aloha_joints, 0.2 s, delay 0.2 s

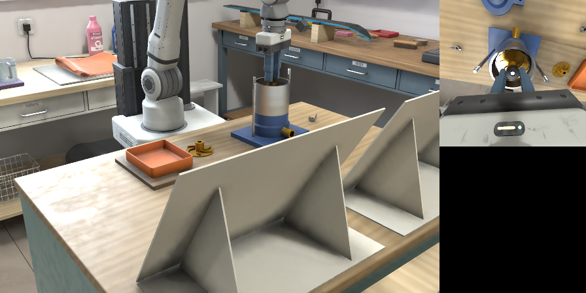R joints -16 9 97 0 74 -7, 509 127 190, 0 0 -100, 39 -92 0, 27. Torso joints 398. Camera 1540 -668 532, -79 48 -39, 52 85 0
[-0.275, 0.160, 1.686, -0.001, 1.300, -0.127, 0.24, 0.398]

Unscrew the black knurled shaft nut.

[-0.277, 0.163, 1.683, -0.002, 1.301, -0.344, 0.13, 0.398]
